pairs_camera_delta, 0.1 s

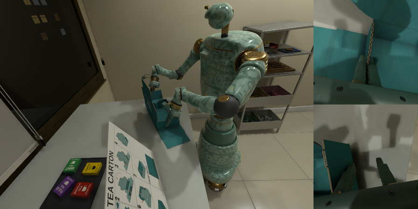R -46 -62 1154, -22 97 11, -24 -17 96, 45. L 62 121 907, -36 86 37, -29 -48 83, 3. Base. Camera 631, -13 -83 -54

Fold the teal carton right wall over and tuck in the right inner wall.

R: position x=-12 y=-9 z=-4 rotation rx=-0.5 ry=+0.0 rz=+1.4 | L: position x=+1 y=+4 z=+4 rotation rx=-0.1 ry=+0.5 rz=-0.2 grip=-1 | base forward=+0 left=+0 turn_left=+0.0
